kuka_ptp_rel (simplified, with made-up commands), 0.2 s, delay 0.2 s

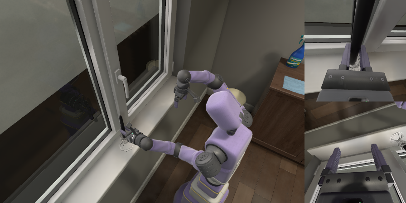R joints 125 14 -78 74 117 -115 70, 326 -21 291, 0 0 -100, 0 100 0, 68. L joints 48 -14 38 112 9 -80 139, 492 257 174, 97 0 -26, -1 -100 -1, 19. Torso joints 399. Camera -48 617 1122, 44 -49 -75, -75 -66 -1

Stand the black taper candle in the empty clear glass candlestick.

R: PTP_REL {A1 0.09, A2 0.32, A3 0.16, A4 0.76, A5 0.25, A6 0.07, A7 0.53}
L: PTP_REL {A1 0.46, A2 -0.26, A3 -0.58, A4 1.36, A5 -0.84, A6 -1.30, A7 0.78}
L: GRIP(46.1)
